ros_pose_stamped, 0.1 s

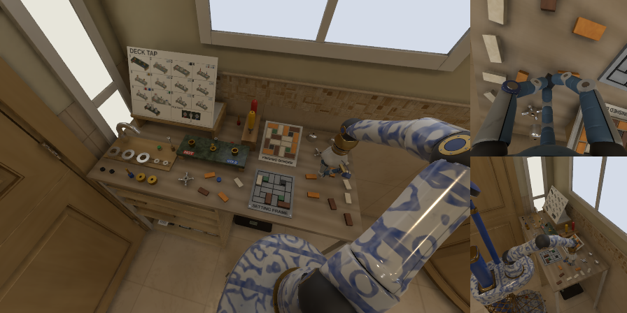R 541 -83 51, 0 0 -100, 15 99 0, 11, tips 0 -10 144, 15 5 145, -14 4 145. Base. Camera 12 169 751, 58 15 -80, 25 -97 0
pose: {position: {x: 0.5412, y: -0.0829, z: 0.0509}, orientation: {x: 0.075, y: 0.997, z: 0.002, w: 0.001}}
gripper: {position: 0.0111}
thumb: {thumb_x: 0.0000, thumb_y: -0.0102, thumb_z: 0.1437}
index: {index_x: 0.0153, index_y: 0.0054, index_z: 0.1454}
middle: {middle_x: -0.0135, middle_y: 0.0045, middle_z: 0.1450}
base: {forward: 0.0000, left: 0.0000, turn_left: 0.000}

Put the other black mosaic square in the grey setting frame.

pose: {position: {x: 0.5116, y: -0.0381, z: 0.0590}, orientation: {x: 0.195, y: 0.981, z: 0.001, w: -0.001}}
gripper: {position: 0.0000}
thumb: {thumb_x: 0.0000, thumb_y: -0.0107, thumb_z: 0.1441}
index: {index_x: 0.0075, index_y: 0.0038, index_z: 0.1422}
middle: {middle_x: -0.0058, middle_y: 0.0036, middle_z: 0.1415}
base: {forward: 0.0000, left: -0.0001, turn_left: 0.000}
